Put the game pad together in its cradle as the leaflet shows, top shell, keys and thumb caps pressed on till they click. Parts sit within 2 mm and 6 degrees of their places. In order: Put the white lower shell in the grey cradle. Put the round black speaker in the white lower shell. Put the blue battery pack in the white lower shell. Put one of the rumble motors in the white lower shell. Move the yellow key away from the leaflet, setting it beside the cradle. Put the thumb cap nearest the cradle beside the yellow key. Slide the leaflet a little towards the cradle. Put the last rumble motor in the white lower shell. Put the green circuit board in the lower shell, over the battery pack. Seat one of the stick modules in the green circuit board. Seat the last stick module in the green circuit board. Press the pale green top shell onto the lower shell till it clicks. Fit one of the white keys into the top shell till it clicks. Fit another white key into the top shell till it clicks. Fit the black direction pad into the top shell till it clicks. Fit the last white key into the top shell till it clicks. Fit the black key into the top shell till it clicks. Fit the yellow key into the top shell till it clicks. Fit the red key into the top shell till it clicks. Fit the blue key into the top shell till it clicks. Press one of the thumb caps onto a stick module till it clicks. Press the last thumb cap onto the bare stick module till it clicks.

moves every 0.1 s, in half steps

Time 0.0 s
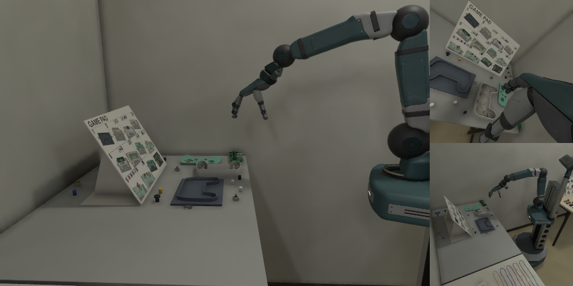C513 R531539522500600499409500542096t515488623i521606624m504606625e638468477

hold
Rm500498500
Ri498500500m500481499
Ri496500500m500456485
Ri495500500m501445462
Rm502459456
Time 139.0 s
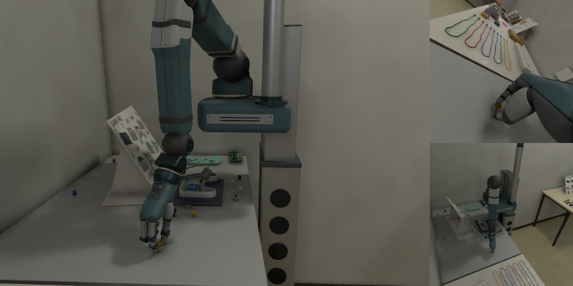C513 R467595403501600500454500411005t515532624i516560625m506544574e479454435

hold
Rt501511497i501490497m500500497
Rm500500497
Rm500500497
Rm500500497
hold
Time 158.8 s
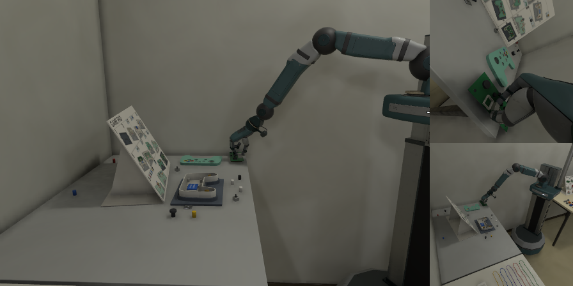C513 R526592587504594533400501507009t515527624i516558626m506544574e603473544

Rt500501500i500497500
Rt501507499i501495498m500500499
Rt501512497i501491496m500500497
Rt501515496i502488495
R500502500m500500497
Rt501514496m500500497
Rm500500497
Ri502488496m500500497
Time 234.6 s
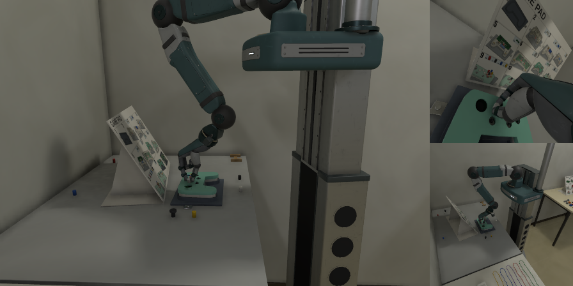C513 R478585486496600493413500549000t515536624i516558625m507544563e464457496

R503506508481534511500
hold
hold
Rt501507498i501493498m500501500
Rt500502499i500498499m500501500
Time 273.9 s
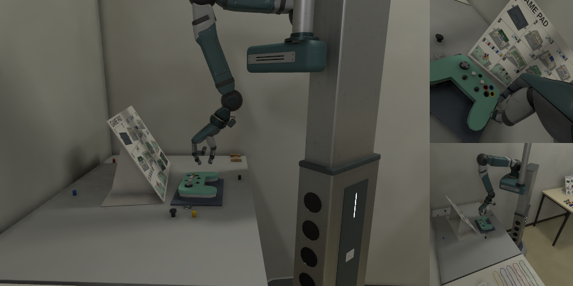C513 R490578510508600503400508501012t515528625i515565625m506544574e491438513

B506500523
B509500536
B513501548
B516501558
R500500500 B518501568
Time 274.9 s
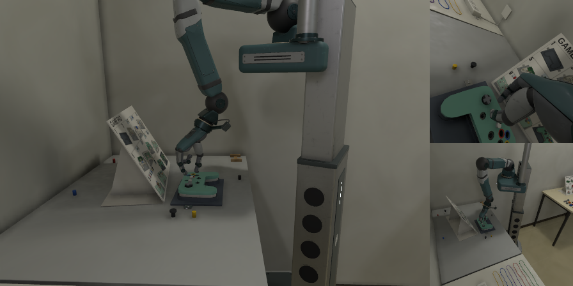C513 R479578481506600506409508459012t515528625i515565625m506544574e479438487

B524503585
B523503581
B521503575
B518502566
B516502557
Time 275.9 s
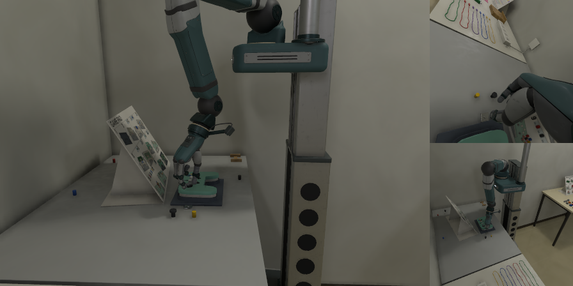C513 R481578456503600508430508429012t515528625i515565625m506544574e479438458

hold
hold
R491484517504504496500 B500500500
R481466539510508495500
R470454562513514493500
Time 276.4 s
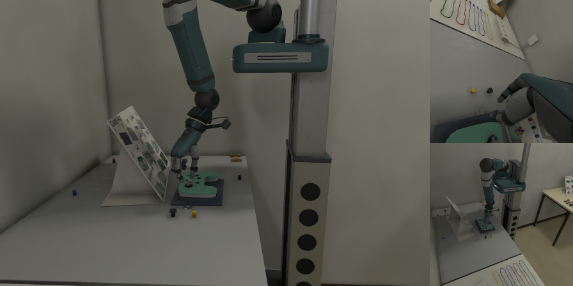C513 R478573461506599512427513433012t515528625i515565625m506544574e477433462

R463448578513520489500
R460448586511526489500
R460448590509530489500
R458448593507532490500
R456448595505532492500
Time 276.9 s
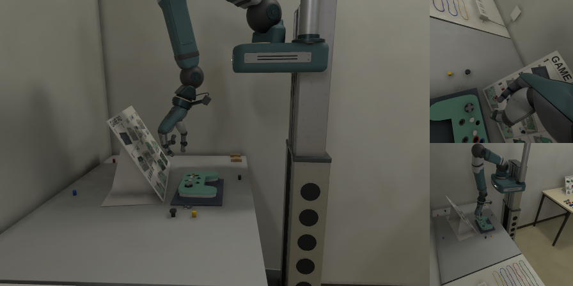C513 R468559484519597516414525455012t515528625i515566625m506544574e471415485

R458448595505534492500
R458450593502536494500
R458450593500536496500
R458452593500536496500
R456452595498536498500
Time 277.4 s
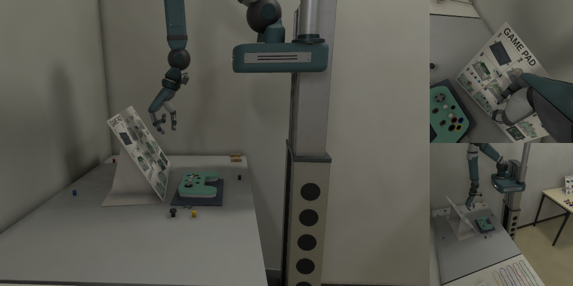C513 R459547504528596509406529482012t515528625i515566625m506544574e475400509

R454452597498536498500
R454452597498536500500
R454454595498536500500
R452456595498534502500
R450458597498532502500
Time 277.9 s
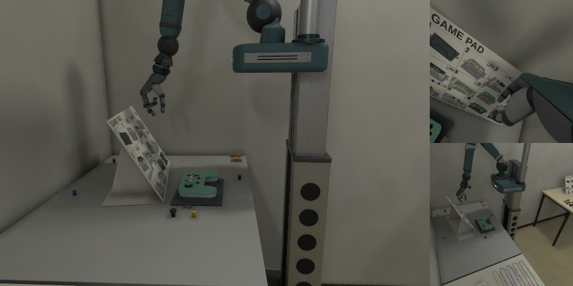C513 R445533530529596496406529516012t515528625i515566625m506544574e484391525

R450460597498532504500
R448464595498532504500
R446470593498530504500
R444476592498528504500
R440486592498526504500
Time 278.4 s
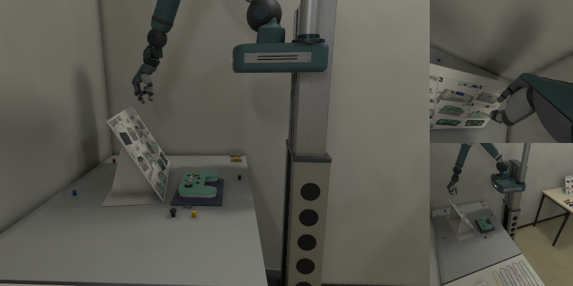C513 R430525554523596485413527541012t515528625i515566625m506544574e487391535

R438494590498524504500
R436510586498522504500
R436524582498520504500
R439544574498516504500
R444562564498514502500
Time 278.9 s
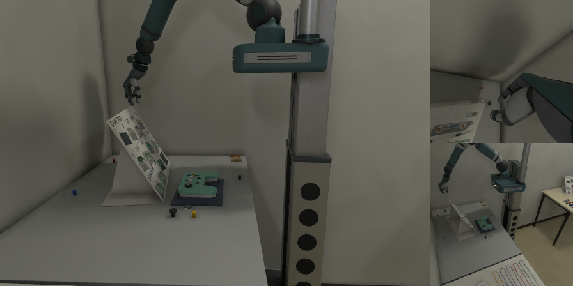C513 R412532575518596479422527556012t515528625i515566625m506544574e479404546

R450578553498510502500
R457588541500506502500
R466596530500504502500
R474602522500504500500
R481606517
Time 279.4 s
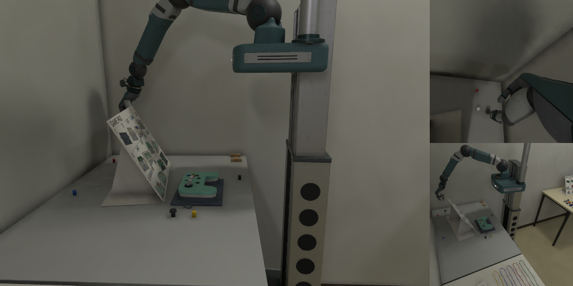C513 R403554584518595476425529560012t515528625i515566625m506544574e469429554

R485608513
R489608507500500502500
R494604504
R498584500
R500560500
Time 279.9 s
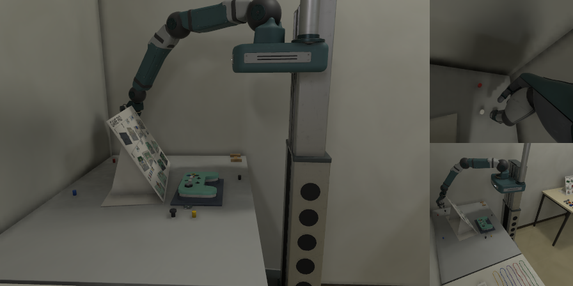C513 R400582586518595476426529560012t515528625i515566625m506544574e466456556

R500532498
hold
R500500500500500500500
R500500500
hold
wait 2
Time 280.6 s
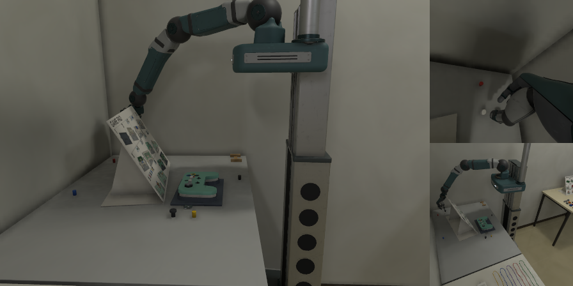C513 R400584586518595476426529560012t515528625i515566625m506544574e466460556

R505514488
R509530479500498502500
R510536477500496500500
R507534480
R505532486500498500500
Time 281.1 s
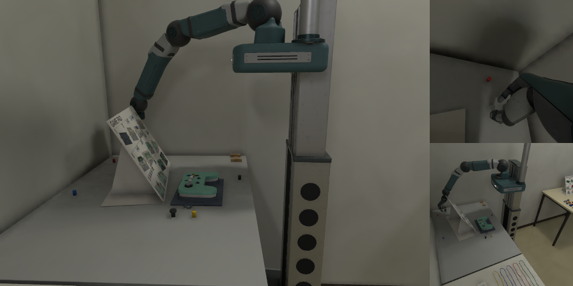C513 R402591582518595476425529559012t515528625i515566625m506544574e466464554

R500526494
R500516498
R500504500
hold
Rt500506500i500496500
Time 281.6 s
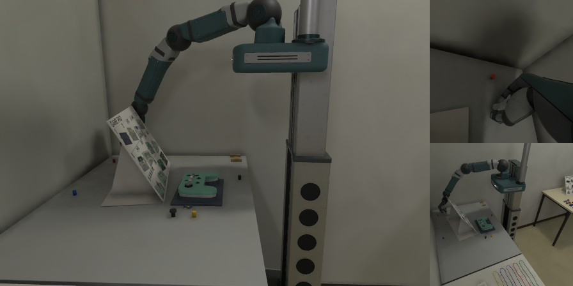C513 R402595581518595476424529559011t515528625i515565625m506544574e466468554

hold
Rt500506500i500496500
Rt500505500i501495500
Rt500505500
Rt500501500i500499500
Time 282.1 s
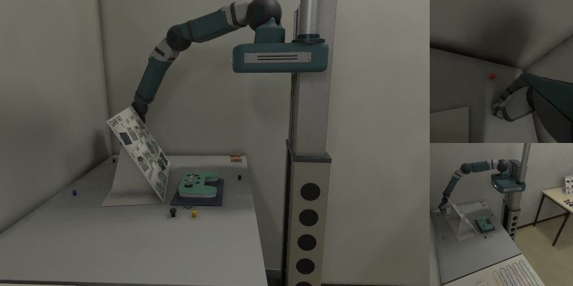C513 R402595581518595476424529559002t515535625i516560626m506544574e466468554

Rt500504498i500496498
Rt501508497i501492497m500500497
Rt501511496i502490496
Rm500500497
Ri501491497m500500497
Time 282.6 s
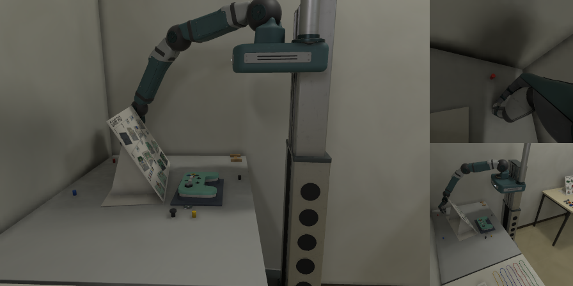C513 R402595581518595476424529559000t516537624i516559625m506544571e466468554

Rm500500497
Rm500500497
R500496500
R500474502t501508498m500500497
R500448506498502500500
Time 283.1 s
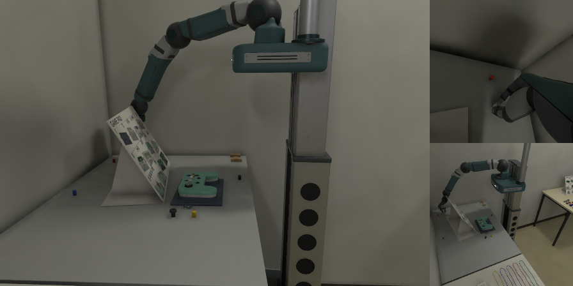C513 R402591581518595476424529559000t516537624i516559625m506544567e466465554

R497422518494508494500
R500410528491514489500m500500497
R520410531487518485500
R547422523487520483500
R574448501489516487500
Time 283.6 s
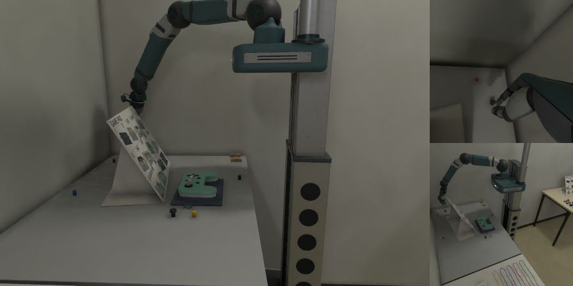C513 R407571587523591466436540565000t516537624i516559625m507544564e467446558

R592474478495512492500
R599494460
R597504452500502500500
R595510450
R594514448502498502500
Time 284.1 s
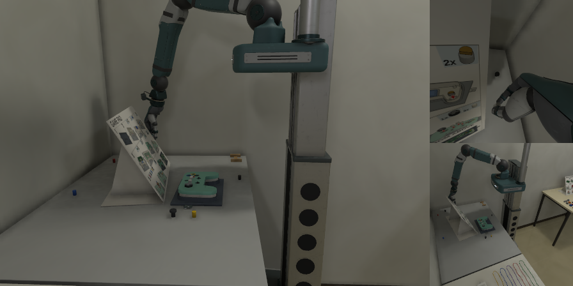C513 R434569575522590463440542568000t516537624i516559625m507544563e472429559

R592518446502496502500
R592518444502496502500
R588518444504496502500
R588520444504496504500
R588522440504496504500
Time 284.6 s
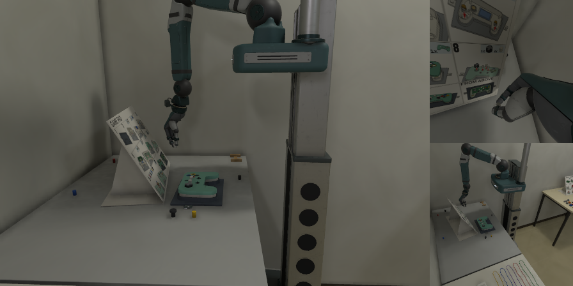C513 R459574560520592467436538567000t516537624i516559625m507544563e473427558

R588522440504496504500
R588522440504494504500
R586522442504494502500
R586524440504494502500
R584526439504494504500
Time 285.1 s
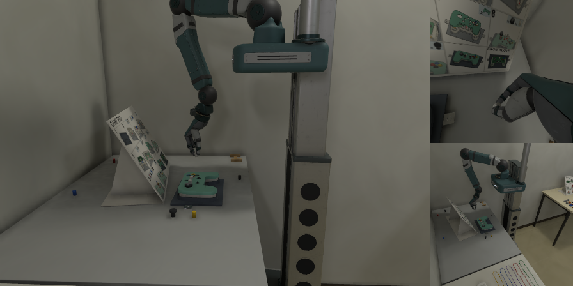C513 R482580544518594472431532565000t516537624i516559625m507544563e470437559

R584526439504492504500
R580528443504492504500
R563526456502494502500
R542524471502496502500
R521514485
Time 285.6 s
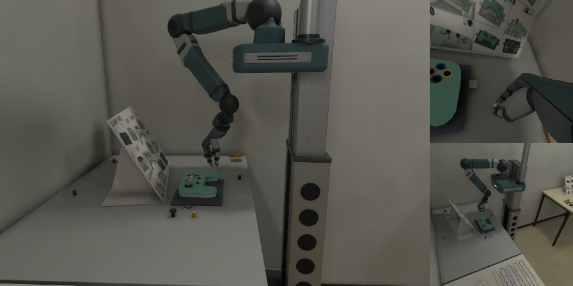C513 R499587533517596476427529562000t516537624i516559625m507544563e467458558

R506506494
Rt500508497m500501499
R500500500
R500502500
R500518500
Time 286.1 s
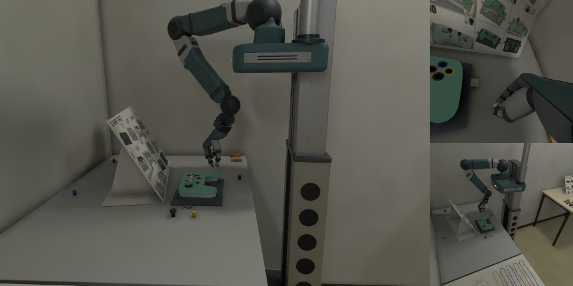C513 R499588532517596476427529562000t516537624i516559625m507545563e467459557

R500534500500500498500
R500534500
R500526500
R500516500500500500500
hold
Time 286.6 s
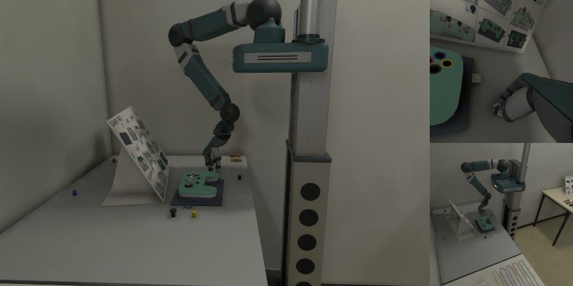C513 R499595532517595475427529562000t516537624i516559625m507545563e467466557

hold
hold
Rt500504499i501495499
Rt500499500i500499500
Rt500498500i500502500
Rt500496500i500504500
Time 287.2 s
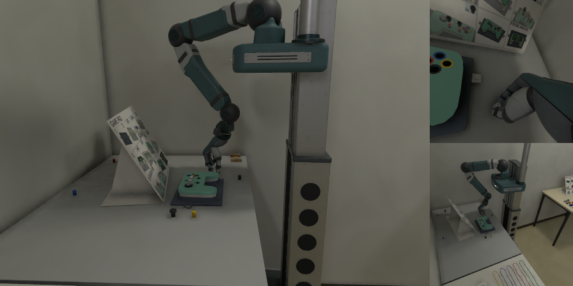C513 R499595532517595475427529562003t515535624i516561625m507545563e467466557

Rt500494500i500506500m500500502
Rt500493500m500497504
Rt500495500i499504500m500499505
Ri499504500m500498505
Rm500500507
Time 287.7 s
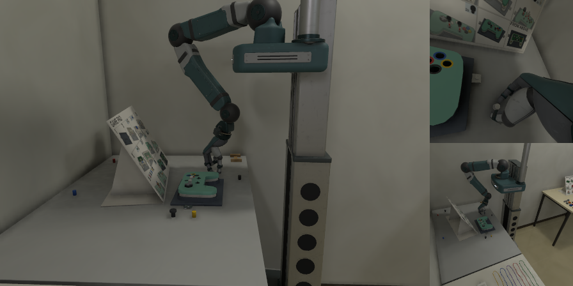C513 R499595532517595475427529562011t515528624i515565625m507543568e467466557

Ri499503501
Ri499503501m499501504
hold
Rm500500501
R500488500m500500501
R500468500i499504501
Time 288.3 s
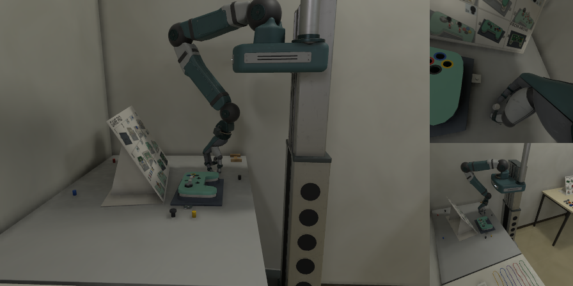C513 R499594532517595475427529562013t515528624i515567625m506543574e467465557

R491452507500504502500t500502500i500497500
R475446520501510508500t501509498i502489497m500500498
R458456535503516516500t500504500i501493499m500501500
R445476546505522520500t500498501i500501500m500500501
R437494550504524524500
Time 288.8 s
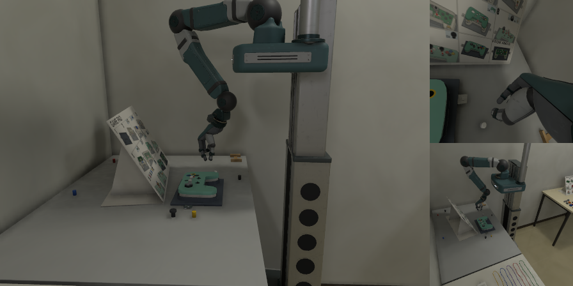C513 R490583539505597476432521570006t516532624i516562625m506544574e468453560

R434502552504522524500
R434504554504522526500
R432506554504520526500
R441506548504516524500
R455504537503512518500
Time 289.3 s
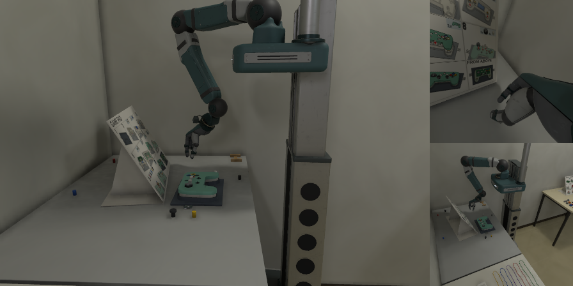C513 R472584553478596481444504583011t515528625i515565625m506543575e470454563

R474502522501508512500
hold
R500500502
hold
hold
B496500503
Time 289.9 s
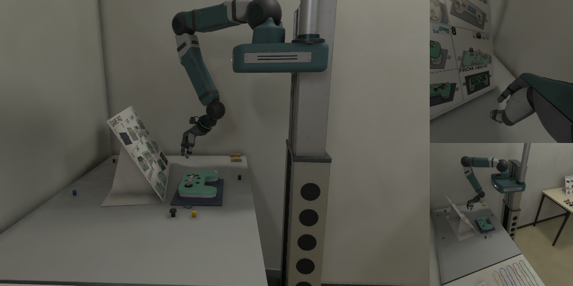C513 R468584556473595483447500585011t515528625i515565625m506543575e471455563

B485500510
B471499521
B457499530
R504498498 B447498536
B443498539
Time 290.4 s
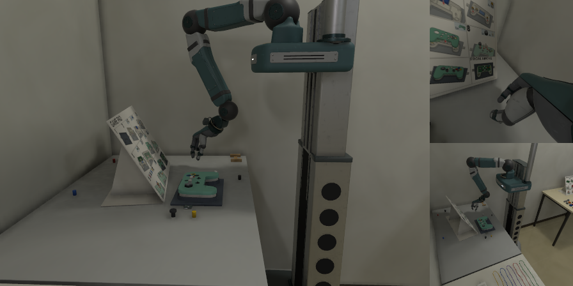C513 R482584547474595480440500580011t515528625i515565625m506543575e484455554

B445498538
B450498534
B461499527
B475499516
R496502502 B490500506
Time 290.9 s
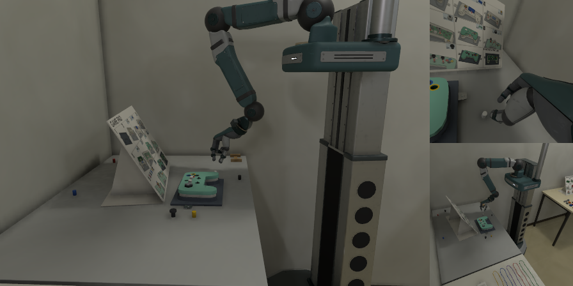C513 R503584536476595478431500572011t515528625i515565625m506543575e503455544

hold
hold
hold
hold
hold
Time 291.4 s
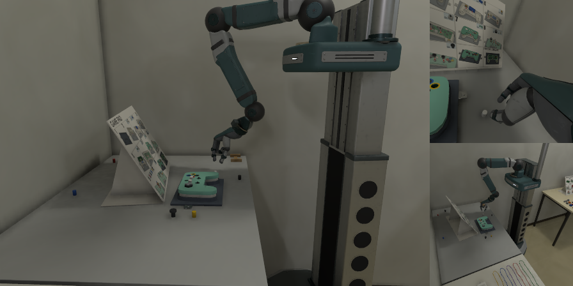C513 R502584536477595478431500573011t515528625i515565625m506543575e503455544

hold
R495516492500496500500
R489530483500494500500
R487536481500492500500
R489536485500494500500
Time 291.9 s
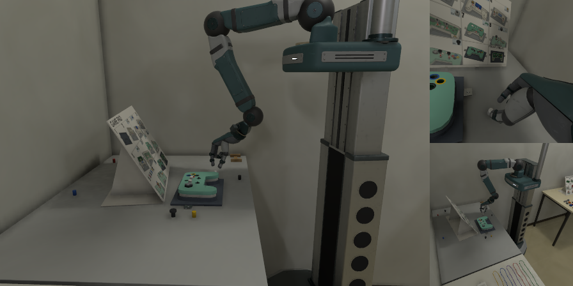C513 R501588534477595477429500570011t515528625i515565625m506543575e502459541

R493530491
R498524496
R500514498
hold
hold
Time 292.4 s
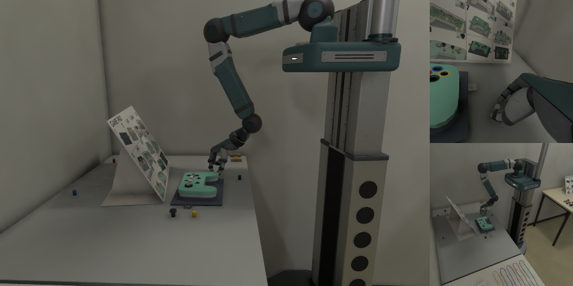C513 R500595532478595476427500569011t515528625i515565625m506543575e502465539

Rt500506500i500496500
hold
Rt500506500i500496500
Rt499505500i500496500
Rt499505500i500496500
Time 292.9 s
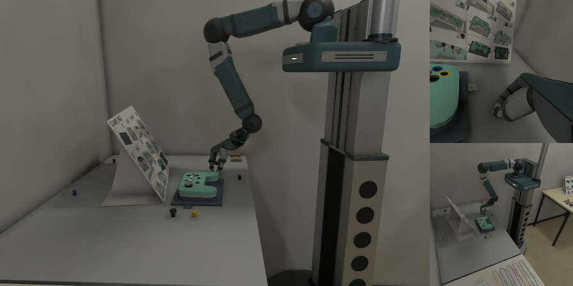C513 R500595532478595476427500569001t515535625i515560625m506543574e502464539

Rt500505500i501496500
Rt501503499
Rt501507497i501494497m500500497
Rt501510496i501490496
Rm500500497
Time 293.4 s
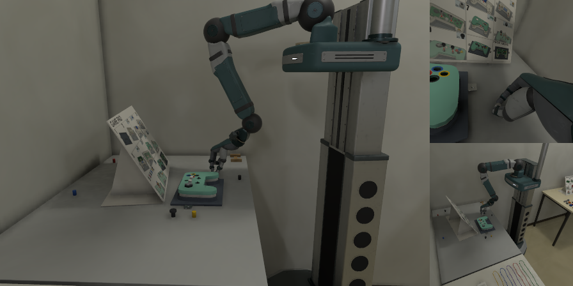C513 R500595532478595476427500569000t515537624i516559625m506543572e502464539

Rt501510497m500500497
Rm500500497
Rm500500497
hold
Rm500500497
R500496500
R500476500500498500500
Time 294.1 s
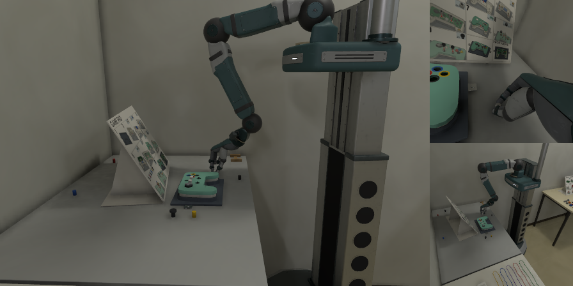C513 R500594532478595476427500569000t515537624i516559625m506544567e502464539

R496456494502496500500m500500497
R486450475504486498500
R473456454506474494500
R466466444508468495500m500501498
R464476439508466495500
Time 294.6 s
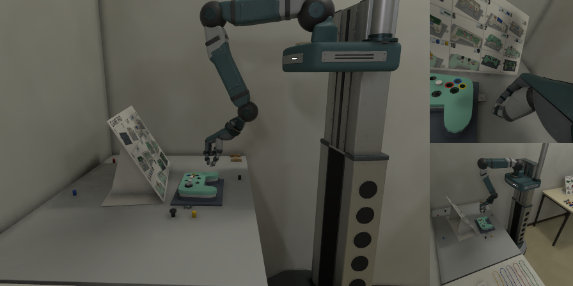C513 R496584526483596477419499558000t515537624i516559625m507544564e499451531

R464482437508466495500
R464484435508468497500
R462486433508468497500
R462488431508466497500
R462488431508468497500
